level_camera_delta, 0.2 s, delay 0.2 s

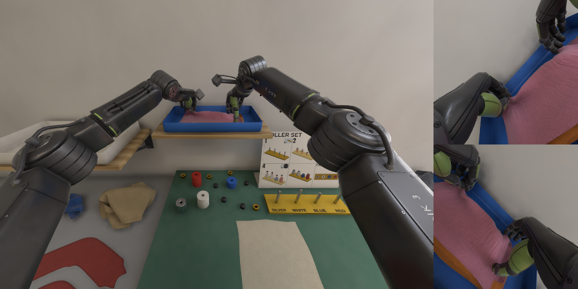R 66 226 605, 0 99 13, -21 -13 97, 67, tips 16 4 124, 21 87 125, 4 84 125, -12 85 122, -28 87 110. L -111 221 637, 0 91 41, -27 40 -88, 0, tips 16 -53 119, 22 -59 126, 4 -56 125, -12 -50 122, -28 -52 109. Base. Head 0 32. Camera 613, 0 52 85, 100 0 0

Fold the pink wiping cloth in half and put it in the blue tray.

R499503506501500500513t499491499i500503500m500506500r500507500l500505499 L500500500t505474482i498526488m501513493r500499500l500499500 E501500
